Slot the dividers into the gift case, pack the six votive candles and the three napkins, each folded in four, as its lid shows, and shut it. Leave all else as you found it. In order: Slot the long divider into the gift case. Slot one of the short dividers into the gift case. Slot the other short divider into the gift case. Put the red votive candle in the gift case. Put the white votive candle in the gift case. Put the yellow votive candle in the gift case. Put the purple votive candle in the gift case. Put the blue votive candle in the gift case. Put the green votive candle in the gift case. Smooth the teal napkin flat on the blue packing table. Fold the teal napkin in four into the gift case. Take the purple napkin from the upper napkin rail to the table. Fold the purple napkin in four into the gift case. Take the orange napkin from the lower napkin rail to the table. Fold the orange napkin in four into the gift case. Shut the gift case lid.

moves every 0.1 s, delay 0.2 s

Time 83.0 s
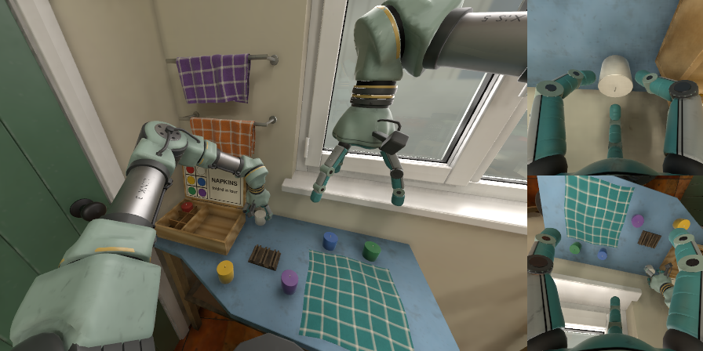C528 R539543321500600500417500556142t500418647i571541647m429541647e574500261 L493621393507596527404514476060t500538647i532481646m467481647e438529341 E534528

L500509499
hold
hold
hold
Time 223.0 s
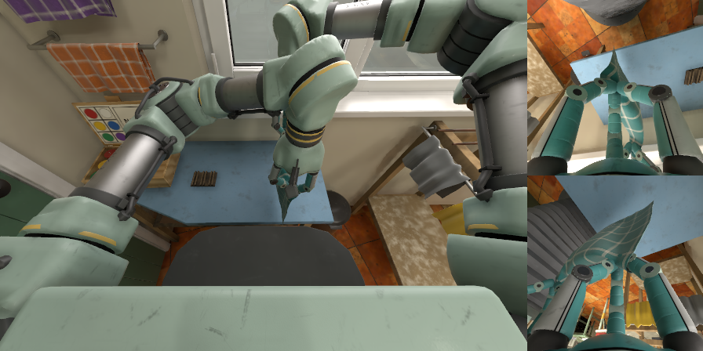C555 R513581343500598479588510546000t500497647i509503649m495506649e570512316 L513582303500600500404500474001t500510644i507499644m494496644e452548324 E500554

hold
hold
L499498499
R499500500 L499499500
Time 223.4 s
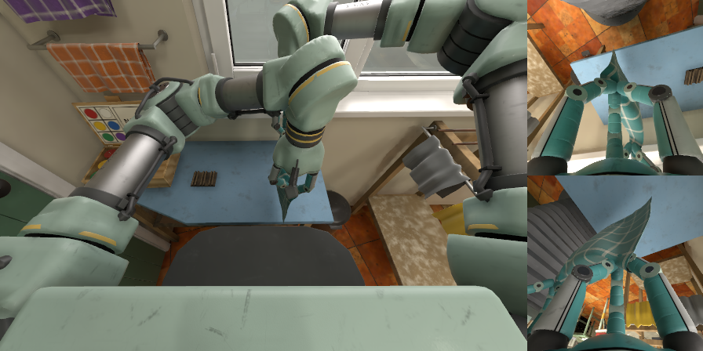C555 R513581343500598479588510546000t500497647i509503649m495506649e570512316 L513582303500600500404500474001t500510644i507499644m494496644e452548324 E500554

R499502502 L499499502
R500505505 L499499505
R500508508 L499500508
R500511511 L500500511
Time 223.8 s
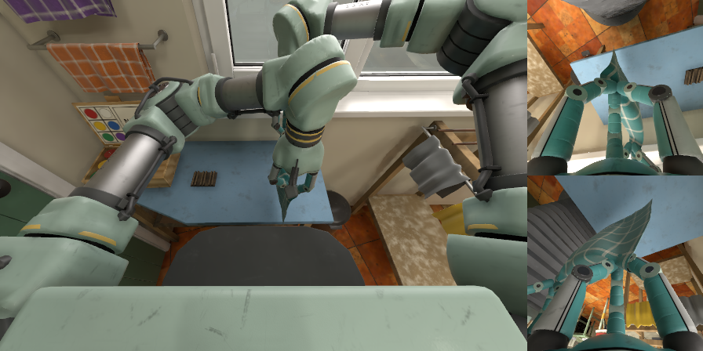C555 R513581344500598479588510546000t500497647i509503649m495506649e570512316 L513582303500600500404500474001t500510644i507499644m494496644e451548324 E500554

R500513513 L500501513
R500513513 L500501514
R500512512 L500501513
R500509509 L500500509
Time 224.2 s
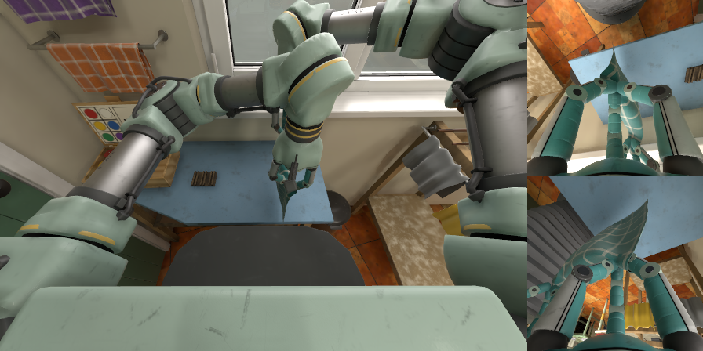C555 R513585347500598479588510546000t500497647i509503649m495506649e568515318 L513583307500600499404499474001t500510644i507499644m494496644e450548324 E500554

R500506506 L500499506
L500499502501500500500
hold
hold
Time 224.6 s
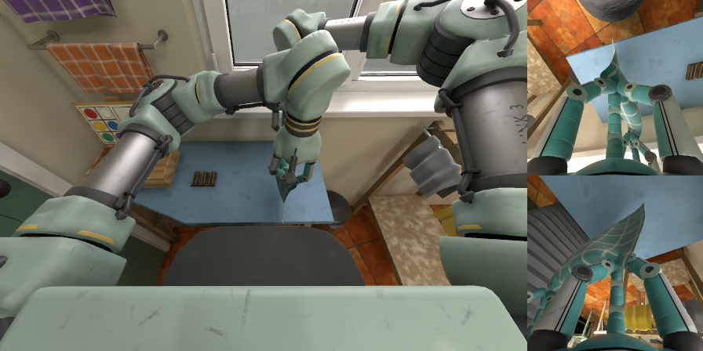C555 R513588350500598479588510546000t500497647i509503649m495506649e567517318 L513583310500600499404500474001t500510644i507499644m494496644e449547324 E500554

hold
L499499499
hold
R499500498 L499500499
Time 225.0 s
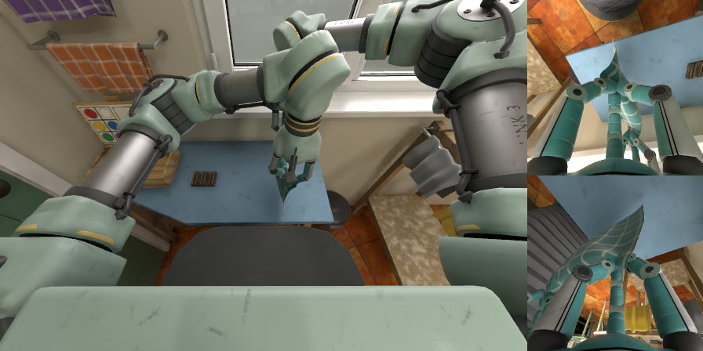C555 R513588351500598479588510546000t500497647i509503649m495506649e566518318 L513583310500600500404500474001t500510644i507499644m494496644e449547324 E500554

R498502498 L498502498
R496506497 L496505497
R493510496 L493510497
R490514496 L490514496
R486516496 L486517496
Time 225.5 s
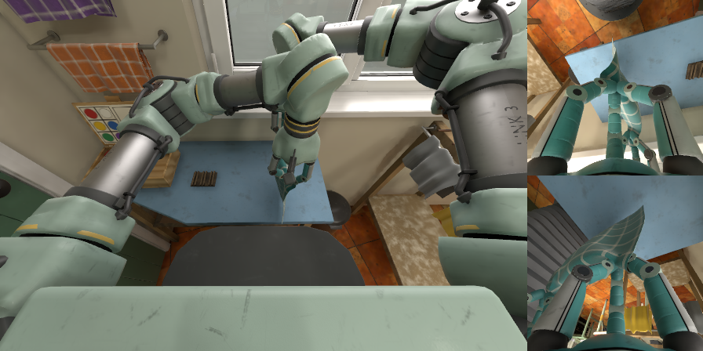C555 R512590350500598479588510546000t500497647i509503649m495506649e566519319 L512585310500600500404500474001t500510644i507499644m494496644e448549324 E500554

R482518496 L482518496
R478518497 L478518497
R476518497 L476517497
R475518498 L475518498
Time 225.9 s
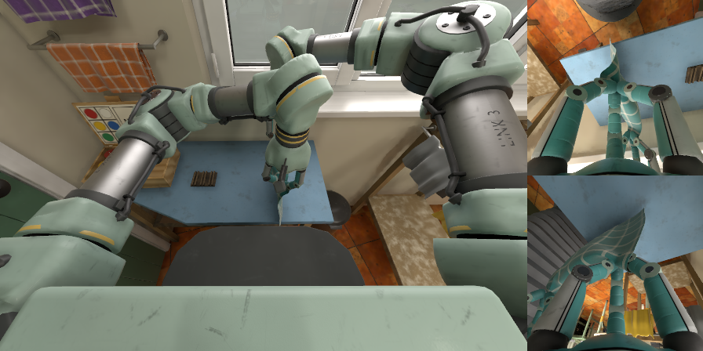C555 R508595350500598479588510546000t500497647i509503649m495506649e564521320 L508590309500600500404500474001t500510644i507499644m494496644e445552324 E500554

R475518498 L475518498
R476519498 L476520498
R477520498 L477520498
R478521499 L477521499
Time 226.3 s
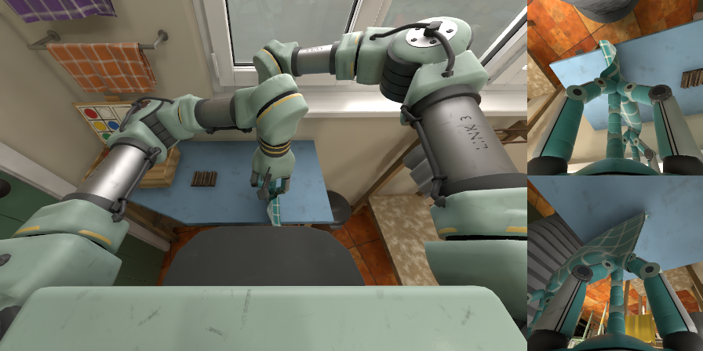C555 R500602349500598479588510546000t500497647i509503649m495506649e556527322 L500597309500600500404500474001t500510644i507499644m494496644e436558323 E500554

R478521498 L478521499
R479521498 L478521499
R478521498 L478521498
R478521499 L478521498
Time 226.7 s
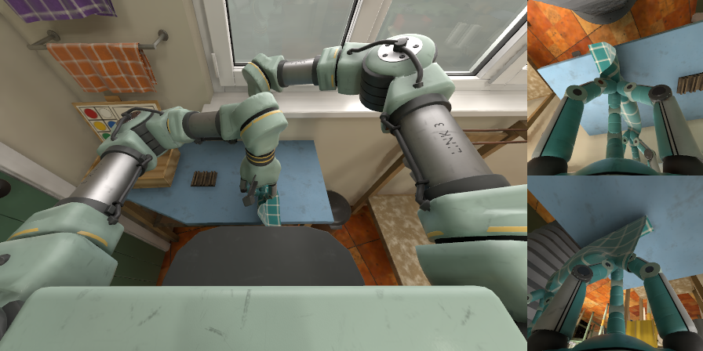C555 R493609349500598479588510546000t500497647i509503649m495506649e549532323 L493603309500600500404500474001t500510644i507499644m494496644e428564321 E500554

R478522499 L479521498
R479521498 L479522499
R479521498 L478521499
R479521498 L478521499
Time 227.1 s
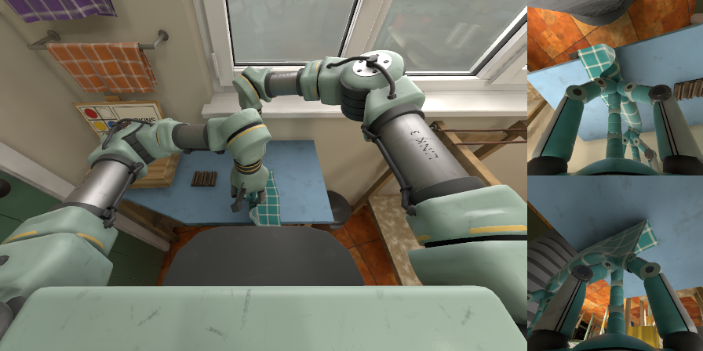C555 R486616349500598479588510546000t500497647i509503649m495506649e542538323 L487610309500600500404500473001t500510644i507499644m494496644e420568318 E500554

R480521498 L479520499
R482519499 L481519498
R484516498 L484516499
R488511499 L489512499
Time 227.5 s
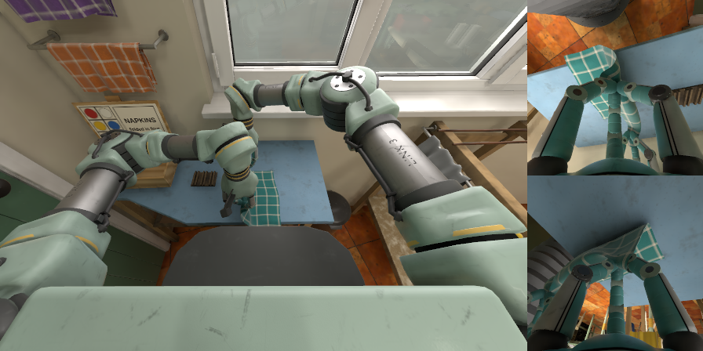C555 R480623349500598479588510546000t500497647i509503649m495506649e535543323 L480617309500600500404500474001t500510644i507499644m494496644e412573314 E500554

R493507498 L493507499
hold
L499501498
R501499499
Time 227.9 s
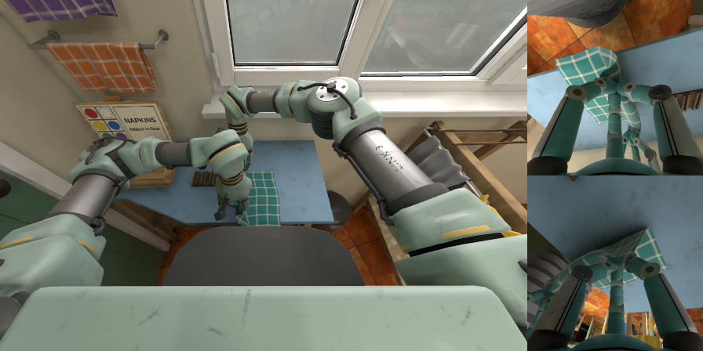C555 R477626349500598479588510546000t500497647i509503649m495506649e531546322 L477621309500600500404500474001t500510644i507499644m494496644e409575312 E500554

hold
hold
hold
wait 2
R502498498 L502498499
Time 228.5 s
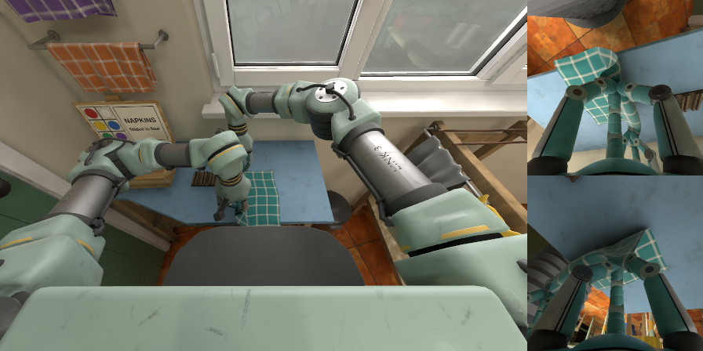C555 R476626349500598479588510546000t500497647i509503649m495506649e531547322 L477621309500600500404500474001t500510644i507499644m494496644e409575312 E500554

hold
hold
L502499499
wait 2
L501499499
hold
R503499498 L503499499
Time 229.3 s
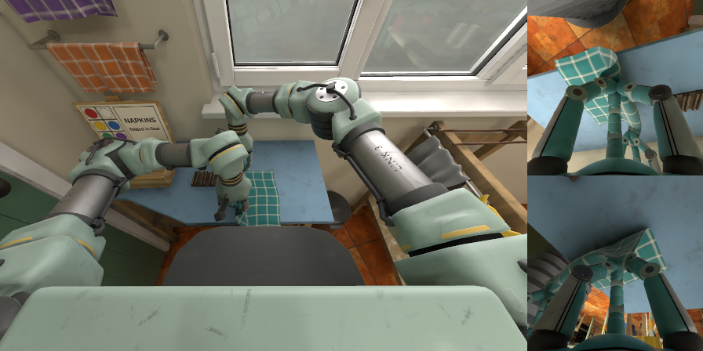C555 R477626349500598479588510546000t500497647i509503649m495506649e531546322 L477621309500600500404500474001t500510644i507499644m494496644e409575312 E500554

R505500498 L505500499
R508501499 L509501499
R511501499 L514502499
R514503499 L519504500
R517505498 L523507500
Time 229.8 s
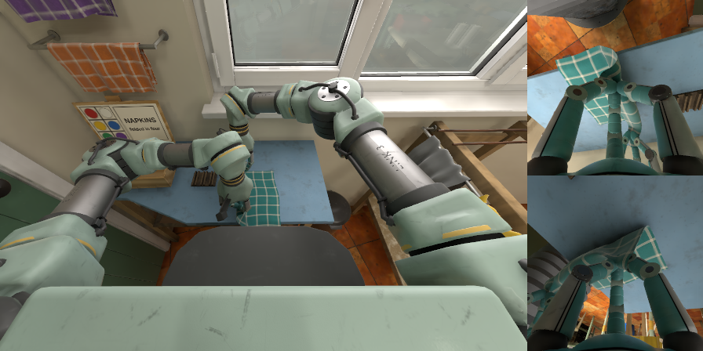C555 R478626349500598479588510546000t500497647i509503649m495506649e533546322 L479621309500600500404500474001t500510644i507499644m494496644e411575313 E500554

R518507498 L525510500
R519509498 L525512499
R518510498 L525513499
R518511499 L524515499
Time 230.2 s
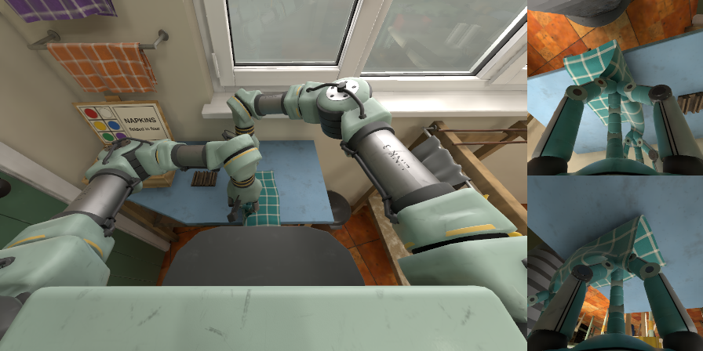C555 R482628349500598479588510546000t500497647i509503649m495506649e537547323 L485624309500600500404500473001t500510644i507499644m494496644e416577314 E500554

R516512499 L523516499
R516512499 L522518499
R515513499 L521519500
R515514499 L521520500
